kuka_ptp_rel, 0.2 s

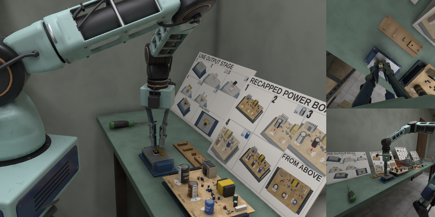R joints 66 68 62 104 -72 59 -148, 485 -186 73, 0 0 -100, -8 -100 0, 14. Torso joints 384. Base. Camera -444 -375 522, 93 17 -34, 19 -98 1

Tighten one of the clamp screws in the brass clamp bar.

PTP_REL {A1 -0.08, A2 0.07, A3 -0.12, A4 -0.05, A5 -0.06, A6 -0.09, A7 0.03}
